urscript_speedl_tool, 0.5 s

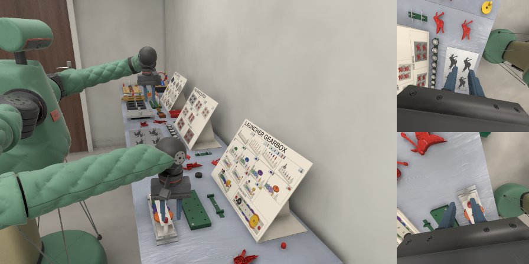R -67 515 613, 0 100 -2, -99 0 -16, 34. L -236 321 1245, 0 100 0, -95 0 -30, 25. Base. Camera 613, 1 37 93, 100 -3 0

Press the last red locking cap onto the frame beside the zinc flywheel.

speedl(in_tool([0.107, -0.152, -0.011, -0.07, 0.13, 1.32]), a=5) # right
rq_move(177) # right
speedl(in_tool([0.001, -0.002, 0.001, 0.00, 0.00, 0.00]), a=5) # left
rq_move(197) # left
set_base([0.000, 0.000, 0.000])
